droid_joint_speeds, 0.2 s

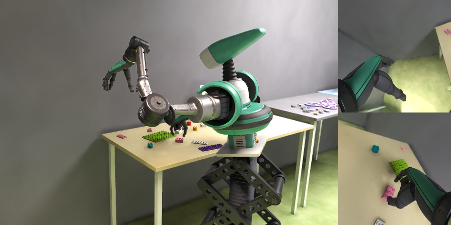R joints -13 62 6 130 44 -58 25, 429 -295 797, 1 0 -100, 98 19 1, 32, tips 15 15 123, 15 79 122, 6 45 63, -10 43 56, -22 42 51. L joints 98 60 -45 110 76 -105 41, 489 263 1164, 0 0 -100, -100 0 0, 96, tips 15 12 123, 21 -106 124, 4 -106 125, -13 -107 122, -28 -104 102. Torso joints 203. Base. Camera -289 1503 1428, 39 -89 -25, -91 -40 2

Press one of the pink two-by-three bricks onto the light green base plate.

[-0.04, -0.07, 0.01, 0.06, -0.20, -0.09, 0.20, 0.67, 0.000, 0.000, 0.000, 0.000, 0.000, 0.000, 0.000, 0.000, 0.000, 0.000, 0.000, 0.000, 0.000, 0.000, 0.000, 0.00, 0.00, 0.00, 0.00, 0.00, 0.00, 0.00, 0.00, 0.000, 0.000, 0.000, 0.000, 0.000, 0.000, 0.000, 0.000, 0.000, 0.000, 0.000, 0.000, 0.000, 0.000, 0.000, 0.000, 0.000, 0.000, 0.00]
